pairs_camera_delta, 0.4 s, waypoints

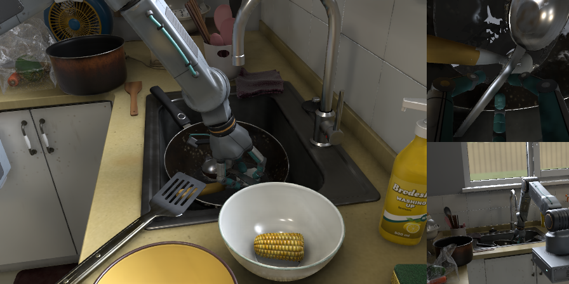R 73 79 891, 35 72 60, 69 -63 36, 38, tips 0 -30 146, 21 15 145, -20 16 145. Camera 612, -5 -85 -52

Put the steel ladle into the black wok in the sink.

position x=+0 y=+0 z=+0 grip=+29 thumb thumb_x=+0 thumb_y=-12 thumb_z=+0 index index_x=+15 index_y=+6 index_z=+1 middle middle_x=-16 middle_y=+5 middle_z=+1
